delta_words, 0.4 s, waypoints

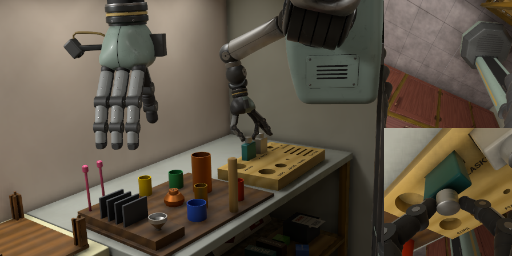R 183 475 1767, 14 96 -25, 96 -7 26, 22, tips 0 -21 145, 23 88 140, 0 19 147, -23 78 145. L -92 167 717, 0 100 0, 24 0 97, 126, tips 0 76 145, 23 -74 147, 0 -74 147, -23 -74 147. Base. Camera 599, -1 24 97, 100 5 0

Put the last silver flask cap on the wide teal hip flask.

R right 1 down 1 near 1 tipaway 6 ccw 1 tipleft 2 open 4t500496500i500500500m500503500r500501499 L away 1 tipaway 0 B500500500
